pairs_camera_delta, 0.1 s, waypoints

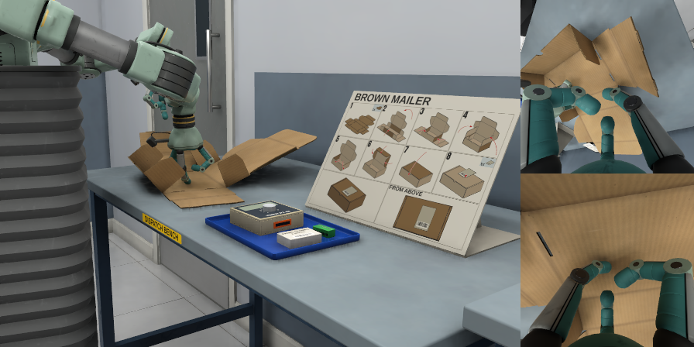R -200 16 1477, 3 96 28, 27 -28 92, 11, tips 0 -1 146, 17 10 109, -17 10 108. L -293 -180 1643, 8 100 1, -36 2 93, 10, tips 0 0 147, 16 -9 108, -17 -9 109. Base. Camera 1125, 0 -98 -20

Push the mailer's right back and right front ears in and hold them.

R: position x=-2 y=+11 z=-2 rotation rx=-0.7 ry=-0.7 rz=+0.0 grip=+16 thumb thumb_x=+0 thumb_y=-23 thumb_z=+10 index index_x=-1 index_y=+0 index_z=+1 middle middle_x=+0 middle_y=-1 middle_z=+0 | L: position x=+30 y=+43 z=-63 rotation rx=+5.8 ry=-8.5 rz=+1.5 grip=+1 thumb thumb_x=+0 thumb_y=-1 thumb_z=-1 index index_x=+0 index_y=+0 index_z=+0 middle middle_x=+1 middle_y=+0 middle_z=+0 | base forward=+0 left=+0 turn_left=+0.0
